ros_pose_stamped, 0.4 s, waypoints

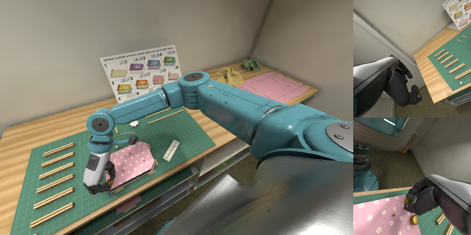R 385 57 56, 0 0 -100, -53 85 0, 14, tips 15 32 125, 24 61 126, 7 61 125. L 362 417 355, 0 0 -100, -100 0 0, 13, tips 17 -27 107, 17 -67 108, 6 -44 74. Base. Head -37 47. Camera 141 -48 518, 54 -41 -73, -60 -80 0
right_pose: {position: {x: 0.3854, y: 0.0567, z: 0.0563}, orientation: {x: -0.273, y: 0.962, z: -0.001, w: 0.000}}
right_gripper: {position: 0.0138}
right_thumb: {thumb_x: 0.0147, thumb_y: 0.0319, thumb_z: 0.1246}
right_index: {index_x: 0.0239, index_y: 0.0605, index_z: 0.1257}
right_middle: {middle_x: 0.0066, middle_y: 0.0609, middle_z: 0.1252}
left_pose: {position: {x: 0.3617, y: 0.4169, z: 0.3552}, orientation: {x: 0.708, y: -0.707, z: 0.000, w: 0.001}}
left_gripper: {position: 0.0132}
left_thumb: {thumb_x: 0.0171, thumb_y: -0.0269, thumb_z: 0.1069}
left_index: {index_x: 0.0173, index_y: -0.0668, index_z: 0.1080}
left_middle: {middle_x: 0.0063, middle_y: -0.0435, middle_z: 0.0740}
base: {forward: 0.0000, left: 0.0000, turn_left: 0.000}
head: {pan: -0.644, tilt: 0.821}

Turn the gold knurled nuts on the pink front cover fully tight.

right_pose: {position: {x: 0.3850, y: 0.0556, z: 0.0533}, orientation: {x: 0.014, y: 1.000, z: -0.002, w: -0.001}}
right_gripper: {position: 0.0001}
right_thumb: {thumb_x: 0.0186, thumb_y: 0.0581, thumb_z: 0.1151}
right_index: {index_x: 0.0221, index_y: 0.0490, index_z: 0.1216}
right_middle: {middle_x: 0.0058, middle_y: 0.0495, middle_z: 0.1205}
left_pose: {position: {x: 0.3620, y: 0.4169, z: 0.3552}, orientation: {x: 0.708, y: -0.707, z: 0.000, w: 0.001}}
left_thumb: {thumb_x: 0.0170, thumb_y: -0.0270, thumb_z: 0.1069}
left_index: {index_x: 0.0182, index_y: -0.0665, index_z: 0.1080}
left_middle: {middle_x: 0.0063, middle_y: -0.0436, middle_z: 0.0742}
